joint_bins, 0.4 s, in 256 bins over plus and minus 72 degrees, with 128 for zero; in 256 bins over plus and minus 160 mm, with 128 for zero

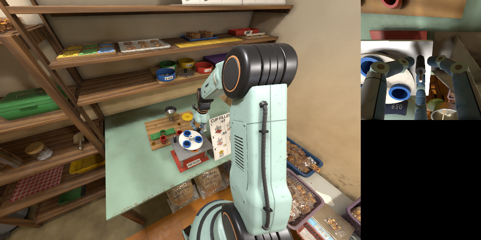R joints 18 26 106 2 43 100, 462 -146 1001, 2 0 -100, -49 -87 -1, 28, tips 0 -22 146, 19 11 147, -19 11 146. Torso joints 320. Base. Head -24 44. Camera 43 176 1576, 65 -30 -70, -41 -91 0

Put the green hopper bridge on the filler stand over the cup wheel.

128 121 124 128 138 128 50 128 128 128 128 128 128 128 128 128 128 128 128 128 128 128
